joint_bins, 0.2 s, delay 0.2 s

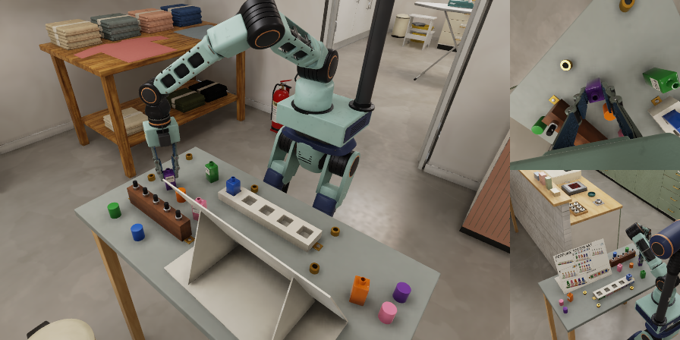R joints -8 58 -50 96 54 54 52, 501 -234 60, 0 0 -100, -90 43 0, 32. Torso joints 405. Base. Camera 994 540 701, -63 -52 -58, -65 76 2

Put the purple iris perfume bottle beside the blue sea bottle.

121 116 121 132 118 135 115 41 127 128 128 128
